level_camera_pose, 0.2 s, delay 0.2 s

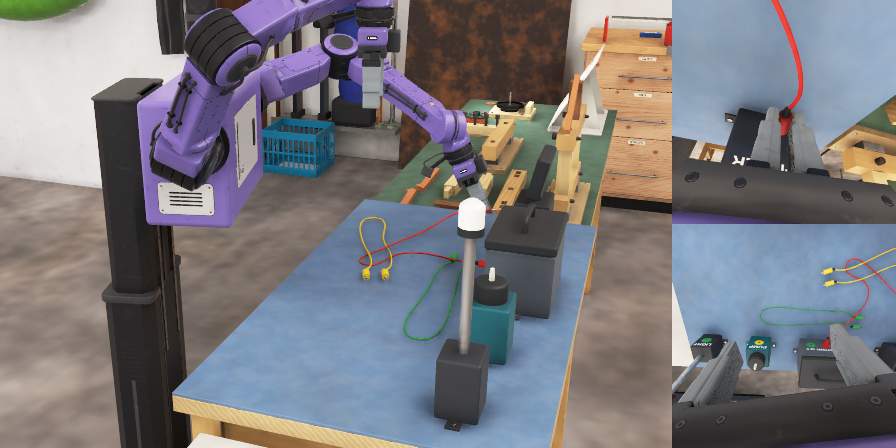R 66 332 1510, 0 100 0, 11 0 99, 94. L 350 689 1924, 43 90 -8, 20 0 98, 13. Base. Camera 1610, 0 36 93, 100 0 0
R517583628500600500511500599094 L587672731543590492520500598013 B500500500

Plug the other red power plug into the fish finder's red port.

L593674727542590486534499594000
